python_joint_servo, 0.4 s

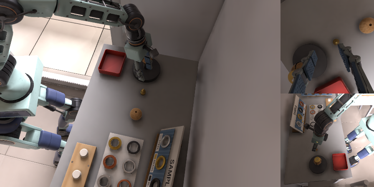R joints 10 26 21 95 -20 52 -128, 580 28 151, 18 -8 -98, -54 -84 -3, 55. Torso joints 331. Camera 512 -493 952, 5 46 -89, 100 -6 2
arm.servo_j([0.182, 0.447, 0.373, 1.665, -0.343, 0.909, -2.227])
arm.gripper.move(0.055)
torso.move(0.331)

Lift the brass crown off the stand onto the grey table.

arm.servo_j([0.086, 0.310, 0.387, 1.779, -0.497, 0.768, -2.191])
